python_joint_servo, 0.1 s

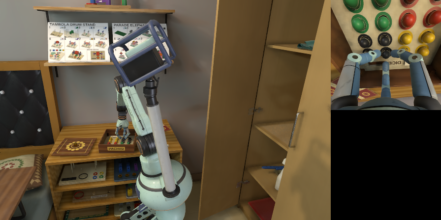R joints 75 30 106 16 42 -42, 105 -471 41, 0 -1 -100, 72 -70 1, 27, tips 0 -22 146, 18 11 146, -19 11 146. Torso joints 169. Base. Camera 86 1085 858, -18 -91 -36, -98 19 1
arm.servo_j([1.302, 0.519, 1.857, 0.280, 0.726, -0.739])
arm.gripper.move(0.027)
arm.move_thumb(0.000, -0.022, 0.146)
arm.move_index(0.018, 0.011, 0.146)
arm.move_middle(-0.019, 0.011, 0.146)
torso.move(0.169)
base.move(0.000, 0.000, 0.000)

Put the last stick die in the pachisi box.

arm.servo_j([1.326, 0.453, 1.851, 0.260, 0.801, -0.730])
arm.gripper.move(0.031)
arm.move_thumb(0.000, -0.025, 0.146)
arm.move_index(0.021, 0.012, 0.146)
arm.move_middle(-0.021, 0.012, 0.146)
